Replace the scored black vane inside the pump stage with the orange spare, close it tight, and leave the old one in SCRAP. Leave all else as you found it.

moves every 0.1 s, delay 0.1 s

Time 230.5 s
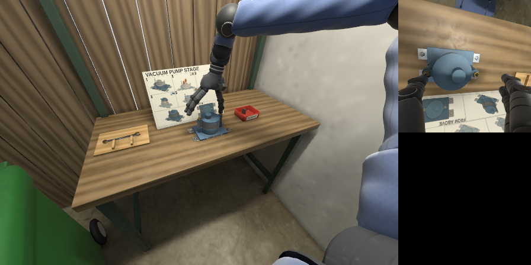C539 R509585399479597492411478460152t500406675i515591678m485591678e623488349 E487539

R501498485
R496498488t500506503
R493498490t500507503
R497496490t500509504
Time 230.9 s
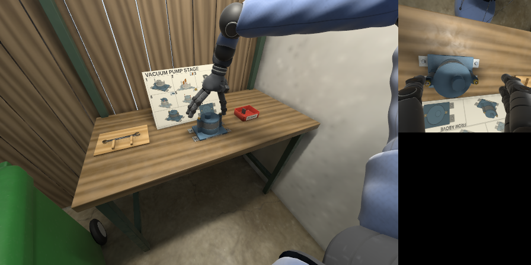C539 R509585395479598492411478461152t500402674i515591678m485591678e624489349 E487539

R501492492t500510504e506498495
R504488506e501496497
R502488521t500499500e493496502
R490497524t500497499
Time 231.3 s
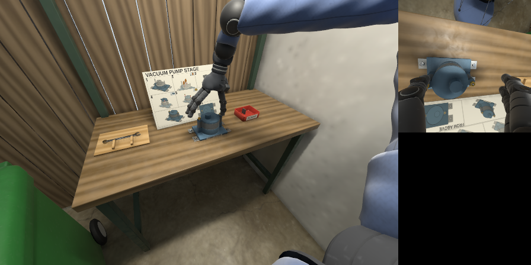C539 R510582396479597492411478461152t500412678i515591678m485591678e624487348 E487539

R480507517t500497499
R485510504t500498499
R497507493
R507502492
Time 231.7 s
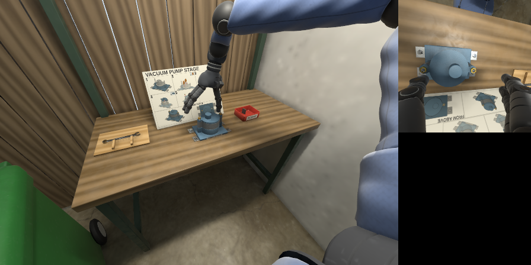C539 R505585401480597491411478461152t500409677i515591678m485591678e619488352 E487539

R510500495
R510501494
R509500490
R506499486
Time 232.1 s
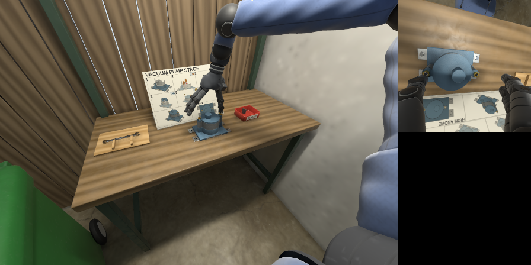C539 R509585399479597492411478459152t500406676i515591678m485591678e623489350 E487539

R501499485e506500496
R496498488t500505502e501499499
R493498490t500506503
R496496490t500508503
